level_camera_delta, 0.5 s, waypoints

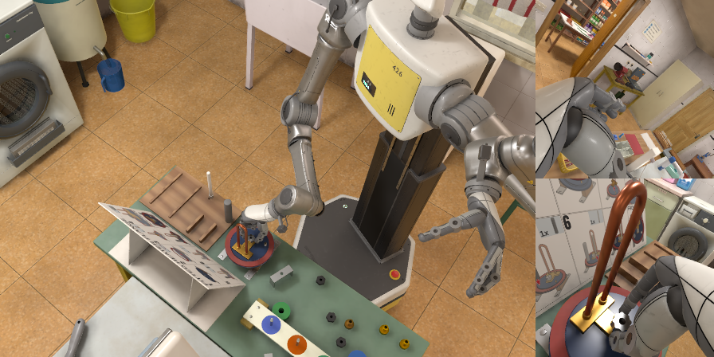R -16 1486 763, -10 97 -23, -94 -2 34, 14, tips 15 29 134, 17 69 136, 7 49 67, -11 47 60. L 346 847 393, -81 22 -55, -57 -5 82, 104, tips 9 10 133, 25 -112 135, 6 -113 135, -11 -113 131. Base. Camera 2363, 2 83 55, 100 -3 0

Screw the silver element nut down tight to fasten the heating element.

R501500502461499512504t500497500i500503500m500500502r500499502 L500500501500500500500 B500500500
